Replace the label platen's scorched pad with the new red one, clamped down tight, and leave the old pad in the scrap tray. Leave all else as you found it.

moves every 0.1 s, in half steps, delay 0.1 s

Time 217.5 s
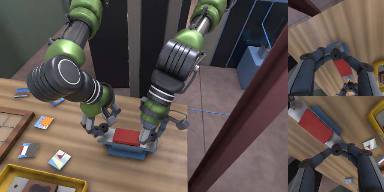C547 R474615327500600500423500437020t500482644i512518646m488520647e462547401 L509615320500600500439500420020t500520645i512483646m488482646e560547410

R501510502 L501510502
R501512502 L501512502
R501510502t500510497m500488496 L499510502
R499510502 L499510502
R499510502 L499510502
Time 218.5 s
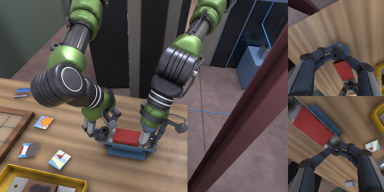C547 R474619327500600500423500437020t500481645i512517646m488519646e462547400 L509619320500600500439500421020t500520645i512483646m488481646e560546409

R501500502500520500500 L500502500500520500500
R501502502500552500500 L499502502500552500500
R501502502500582500500 L499502502500582500500
R499502502500608500500 L499502502500610500500
R499502502500622500500 L499502504500624500500
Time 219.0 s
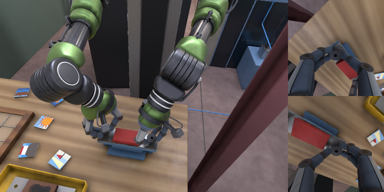C547 R474619326500600500407500464020t500481645i512516646m488519646e461548404 L509619320501600500418501443020t500519645i512483646m488481646e560546407

R499502502500630500500 L501502504499632502500
R499502502500634500500 L501502504499636502500
R499502502498634499500 L501502504501636502500
R499502502498634499500 L501502502502636501500
R499502502498630499500 L503502503502632501500
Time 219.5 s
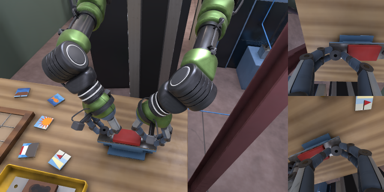C547 R473619326499600501416499554020t500480645i512516646m488518646e462550419 L509619320501600499406501533020t500519645i512483646m488482646e557541394

R499502502498624499500 L503502503502626501500
R502502501496602501500 L503500505502604501500
R502500501496564501500t500512496i500493498m500490497 L503500505502566499500
L501500504502532499500
hold
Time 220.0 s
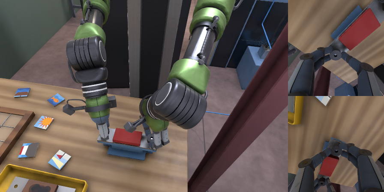C547 R473619326500600500473500596020t500481645i512516646m488519646e462550428 L509619321500600499453501588020t500520645i512483646m488482646e549530379

hold
hold
R501498502
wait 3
R502500501500494500500t500510497m500491497 L503500503500494500500t500490496m500509497
R502502501500484500500t500505499i500497499m500496499 L503500503500482500500t500495498i500503499m500504499
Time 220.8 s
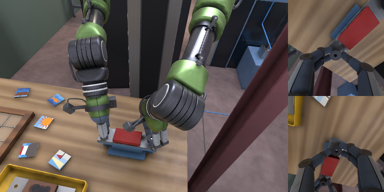C547 R473619326500600500474500597020t500481645i512517646m488519646e462550429 L509619321501600500455500589020t500519645i512483646m488482646e548529378

R502502501500452500500t500499500i500501500m500501500 L501500502500452500500t500501500i500499500m500499500
R501502502500420500500t500498500i500502500m500502500 L502500501499418502500t500502500i500498500m500498500
R503502503500390500500t500497500i500503500m500503500 L502498501499390502500t500503500i500497500m500497500
R503500503500374500500t500497500i500503500m500503500 L502496501499374502500t500503500i500497500
R504496501500366500500 L499496502498368501500
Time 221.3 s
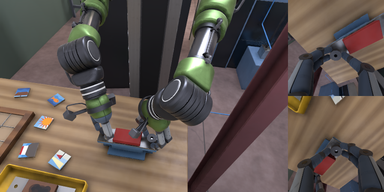C547 R473620326499600501440499580025t500477645i512519646m488521646e462550426 L509620320501600500424501565025t500522645i512481646m488479646e553535385

R502496501501364498500t500500499 L499498502498366499500
R501496502501364498500t500499500i500502500 L499500502498366501500
R501498502501364498500i500502500 L500500500499366502500
R501498502501370498500 L499500502498370501500i500499500
R501498502500378500500 L499498502498376501500i500498500m500499500
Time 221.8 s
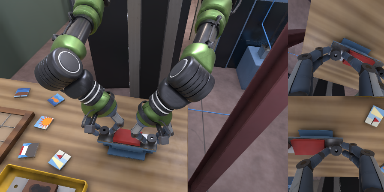C547 R474619327499600500400499495029t500476645i512522647m488523646e461549411 L509620320501600500403501474028t500524645i512479646m488478646e559544402

R501498502502398501500 L499496502498396501500
R501498502502434501500 L499496502497434503500
R503498503
hold
R501498502500498500500 Li500499500
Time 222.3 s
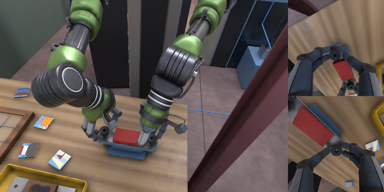C547 R474619327500600500424500435030t500476645i512523647m488523646e462547400 L509619320500600500439500421030t500524645i512477646m488477646e560546409

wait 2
R499500502500502500500t500502500i500497500m500498500 Lt500499500i500502500m500502500
Rt500504500i500495500m500495500 L501500502501502498500t500496500i500504500m500504500
R499500502500506500500i500495500 L501500502501504498500
R501498502500508500500t500504500i500496500m500496500 L501498502500508500500t500496500i500504500m500504500
R501498502500514500500t500502499i500498499m500499499 L501498502500512500500t500501500i500499500m500501500
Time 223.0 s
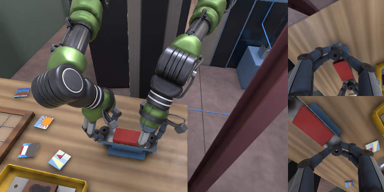C547 R474619327500600500424500436024t500479645i512520647m488520647e462547400 L509619320500600500439500421025t500521645i512479646m488479646e560546409

R501498502500522500500t500507498i500494498m500496499 L501498502500524500500t500496499i500503499m500504499
R502500501500552500500t500511496i500491497m500492497 L501500502500552500500t500491497i500506498m500507498
R502498501499584502500t500511496i500491497 L501500502502584501500
R500498500499612502500t500512496i500489497m500491497 L501498502502610501500t500495498i500503499m500504498
R500498500498624499500t500509497i500492497m500494498 L501498502500626500500t500494498i500503499m500505498
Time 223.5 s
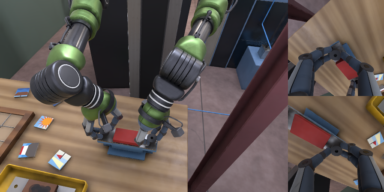C547 R474620327500600501409500458021t500480645i512519646m488518646e461548404 L509619320501600500420501440021t500519645i512482646m488481646e560546407

R500498500498630499500 L501498504499632502500t500492497i500504499m500506498
R500498500498632499500t500511496i500491497m500493498 L501498502501634502500t500491497i500505499
R500498500498632499500t500512496i500490497m500492498 L501498502501632502500t500489496i500506498m500507498
R500498500498632501500 L501498502502632501500
R500498500498628501500 L503498503502628501500t500489496i500507498m500509497
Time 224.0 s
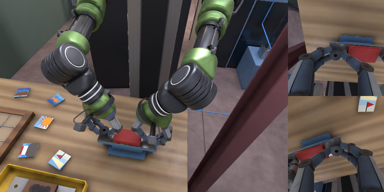C547 R474620326500600501412499548021t500480645i512518646m488517646e462550420 L509620320501600499404501528020t500519644i512482646m488482646e556540393

R500498500498622501500 L503496503502624499500
R500498500496596499500 L503496503502598499500
R500498500496558499500t500511496i500491497m500494497 L501496502502560499500
Rt500508498i500493498m500495499
Rt500509497i500492497m500494498
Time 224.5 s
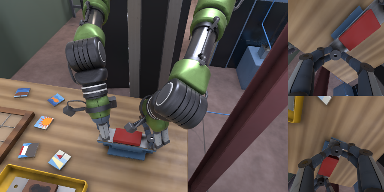C547 R473620326500600500471500596020t500480645i512518647m488518646e462550428 L509620321500600499452500588020t500519644i512483645m488482646e549530379

R502498501499502502500t500510497i500491497m500492498 L501496502500502500500t500493498i500504499m500505499
Rt500512496i500489497m500491497
Ri500489496
Rt500511496
R499498502500498500500t500508497i500491497m500493498 L501498502t500495498i500503499m500505498
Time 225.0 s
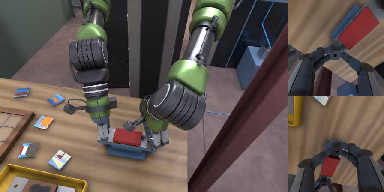C547 R474620326500600500475500597020t500481645i512519647m488518646e462550429 L509619321500600500455500589021t500519644i512482646m488481646e548529378

R499498502500494500500t500503499i500497499m500498499 L501498502500494500500t500498500i500501500m500502500
R499498502500482500500t500499500i500501500m500501500 L501498502500484500500t500501500i500499500m500499500
R501498502500452500500t500498500i500502500m500502500 L501498502500452500500t500502500i500498500m500498500
R501498502500418500500t500497500i500503500m500503500 L502498501500418500500t500503500i500497500m500497500
R501498502500390500500m500503500 L501498502500390500500
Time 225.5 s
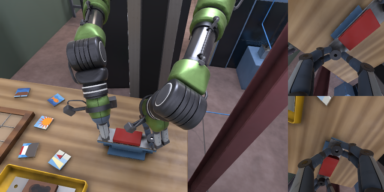C547 R473619326500600500465500594024t500479645i512521647m488520646e462550428 L509619320500600500447500585024t500521645i512481646m488480647e550530380

R503498503500376500500t500498500 L501498502500376500500
R504496501500368500500 L501498502498368501500
R503496503501364498500 L502500501498366501500i500499500m500499500
R501496502501364498500i500501500m500501500 L499500502498364501500t500501500i500498500
R501498502501364498500 L499500502499366502500m500499500
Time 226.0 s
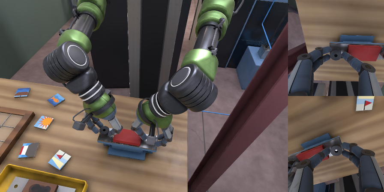C547 R474619326499600500406499534028t500477645i512523647m488522647e462550418 L509619320501600500401501513028t500523645i512479646m488478647e557541396

R501500502501370498500 L499498502499370502500m500499500
R501500502500376500500 L499498502498378501500
R501498504502396501500t500499501 L500498500498396501500
R501498502502434501500 L498498501498434501500
L498496501498468501500
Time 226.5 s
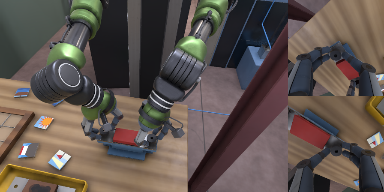C547 R474620327500600499416499446030t500477645i512524647m488523647e461547403 L509620320501600501429501429030t500524645i512477646m488477647e560546408

hold
R501498502500498500500
L501500502
hold
Rt500503500i500497500m500498500 Lt500499501i500502501m500503500
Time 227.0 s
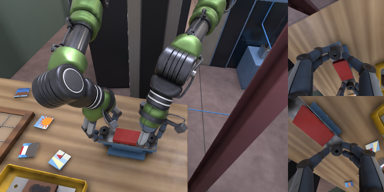C547 R474619327500600500424500435030t500476646i512524647m488523647e462547400 L509619320500600500440500420030t500524645i512477646m488477647e560546409

R499498502500502500500t500506500i500494500m500495500 Lt500496501i500504501m500505500
L501498502500502500500t500496500i500504500m500505500
R499498502500504500500t500502500i500498500m500498500 L501498502500504500500i500502500m500501500
R501498502500506500500t500504498i500497499m500497499 L501498502500508500500t500497499i500502499m500503499
R501500502500512500500t500509496i500494497m500494497 L501498502500512500500t500494498i500505498m500505498
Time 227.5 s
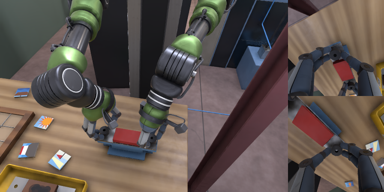C547 R474619327500600500424500436023t500480646i512519647m488521647e462547400 L509619320500600500439500421024t500521646i512480647m488480647e560546409

R501500502500520500500t500512495i500492497m500491497 L501498502500520500500t500492497i500507498m500507498
R501498502500548500500i500492497m500491497 L501498502500546500500i500506498m500507498
R500498500499580502500t500512496i500492497m500490497 L501498504500578500500t500491497i500507498m500508498
R500498500499608502500 L501498504500606500500
R500498500498622499500 L501498504500622500500t500489497i500508498m500508498
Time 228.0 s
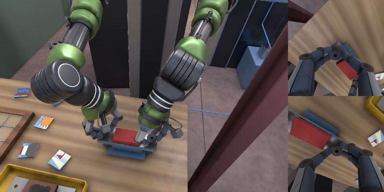C547 R474620327499600500407500463020t500481645i512518646m488519646e461548404 L509620320501600500417501444022t500520645i512482646m488482646e560546407

R500498500498630499500 L501498504502630501500t500488495m500509497
R500498500498632499500 L501498504502634501500t500487495
R500498500498632499500 L501498504502634501500
R499498502498632499500 L503498503502634501500i500508497
R499498502498630501500 L503498503502630501500
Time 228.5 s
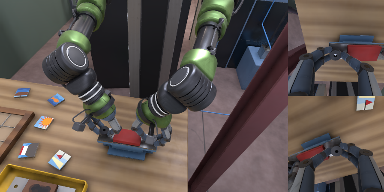C547 R474620326500600501415499552020t500481645i512517646m488519646e462550419 L509620320501600499406501533021t500520645i512482646m488482646e557541394

R499498502498624501500 L503498503502624501500
R500496500496604501500 L503496505502604501500
R500496500496566501500 L503496505502568499500
R500496500498532501500
L503496503502510499500
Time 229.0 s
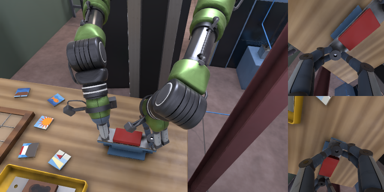C547 R473620326500600500472500596020t500482645i512518646m488519646e462550428 L509620321500600499453501588021t500520645i512482646m488482646e549530379

hold
hold
R501496502500494500500t500510496i500493498m500492497 L501496502500494500500t500490497i500507498m500508498
R501498502500482500500t500504499i500497499m500496499 L501496502500482500500t500496499i500503499m500503499
R501498502500452500500t500499500i500501500m500501500 L501498502498452499500t500501500i500499500m500499500
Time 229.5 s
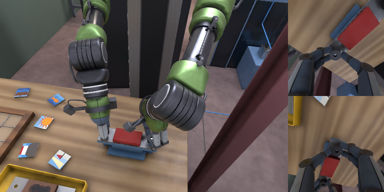C547 R473620326500600500473500596020t500482645i512518646m488520646e462550428 L509620321500600500453500589021t500520645i512482646m488481646e548529378

R501498504500418500500t500498500i500502500m500502500 L502498501498420499500t500502500i500498500m500498500
R501498504500390500500t500497500i500503500m500503500 L501498502498392499500t500503500i500497500m500497500
R503498503500374500500 L501496502499376502500i500497500
R504496501501368498500m500501500 L501496502499368502500
R503494503501364498500 L502498501499364502500i500498500m500498500
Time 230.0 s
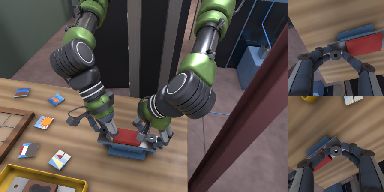C547 R474620327499600501420499560027t500477645i512521646m488523646e462550424 L509619320501600500409501542028t500523645i512479646m488478647e554537388

R501496502501364498500t500499500 L501500502499364502500
R501498502501364498500 L499500502498364501500
R501500502501370498500i500501500 L499500502498370501500i500499500
R501500502501378498500t500499500 L500498500498378501500t500501500
R501498504500398500500 L500498500498398501500
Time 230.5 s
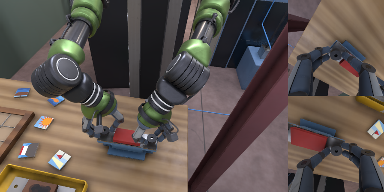C547 R474620327500600500405500468028t500477645i512522646m488523646e461549408 L509620320501600501414501448030t500524645i512477646m488477647e560545405

R501498502502434501500t500499500m500501500 L499498502498434501500
R503498503502468501500i500501500 L498498501498468501500
hold
hold
hold
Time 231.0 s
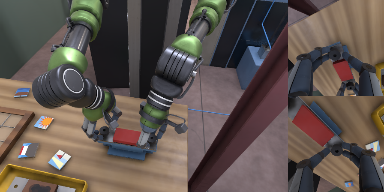C547 R474620327500600500424500435030t500476645i512523646m488523646e462547400 L509619320500600500440500420031t500524645i512477646m488477647e560546409

R499498502t500502500i500498500m500498500 L501498504500502500500t500498500i500502500m500503500
R499498502500504500500t500504500i500496500m500496500 Lt500496500i500504500m500505500
R499498502500506500500t500504500 L501500504500504500500m500505500
R501498502500508500500t500504500i500496500m500496500 L501500502500508500500t500496501i500504501m500505500
R502498501500512500500t500501500i500499500m500499500 L501500502500514500500t500501500i500500501m500501499
R502500501498522499500t500506498i500496499m500496499 L501498502500524500500t500497499i500502499m500504499
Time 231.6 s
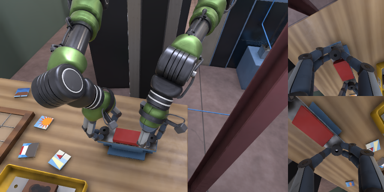C547 R474620327500600501423500437024t500479645i512520646m488520647e462547400 L509620320500600500438500422024t500521645i512480647m488480647e560546409

R500500500498554501500t500510496i500493497m500492497 L501500502500552500500t500494497i500505498m500506498
R500500500498586501500t500512495i500492497m500491496 L501498502500584500500
R500498500500612500500t500512496i500492498m500490497 L501498502500612500500t500492497i500505498m500506498
R500498500500624500500i500493498 L501498502500626500500t500491497i500505498m500507497
R500498500500630500500 L499498502502630501500t500490496i500505498
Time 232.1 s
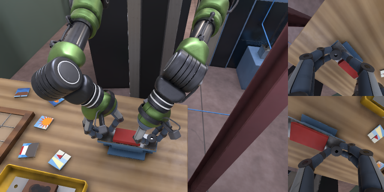C547 R474620327499600500403499474020t500481644i512517645m488519646e461548407 L509620320501600500411501454021t500520645i512482646m488482646e560545406

R500498500498632499500 L499498502502632501500t500489496i500505498m500508497
R499498502498632499500 L501496502502632501500
R499498502498632499500 L501496502502634501500t500490497i500506498
R499498502498628499500 L501496502502628501500
R499498502498622501500 L501496502502624501500
